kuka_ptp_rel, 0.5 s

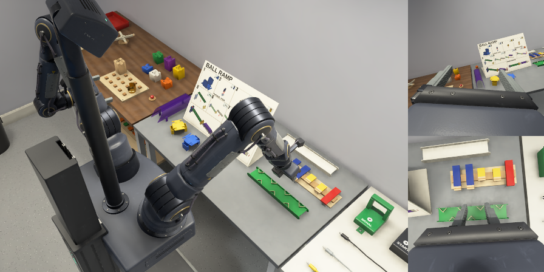R joints 3 37 -10 107 127 -9 36, 541 -273 922, 45 0 -89, 0 -100 0, 40. L joints 95 10 -24 136 62 104 -9, 177 401 1107, 99 -9 -10, -12 -95 -29, 110. Torso joints 577. Base. Camera -272 -768 2015, 45 55 -70, 77 -64 -1

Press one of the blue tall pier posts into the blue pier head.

R: PTP_REL {A1 -3.16, A2 17.24, A3 3.97, A4 -20.16, A5 1.86, A6 -6.43, A7 3.57}
L: PTP_REL {A1 0.07, A2 0.04, A3 -0.05, A4 -0.03, A5 -0.09, A6 0.09, A7 -0.06}
SET_base({forward -0.3, left 0.3, turn_left 0.02})
